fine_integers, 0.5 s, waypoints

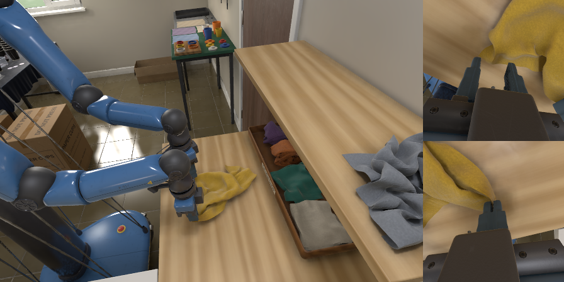R 540 -203 52, 7 -1 -100, -13 -99 0, 2. L 542 -33 67, 7 3 -100, 38 -93 0, 38. Base. Camera 590 -597 668, 5 76 -65, 99 -13 -8
53973,-20302,5183,31271,-2062,1085,210,54181,-3350,6686,-30657,-6039,-1083,3831,0,0,0

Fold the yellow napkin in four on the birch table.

53988,-20316,5171,31273,-2060,1085,372,54336,-3619,2803,-30751,-5549,-1074,3831,-12,-7,0
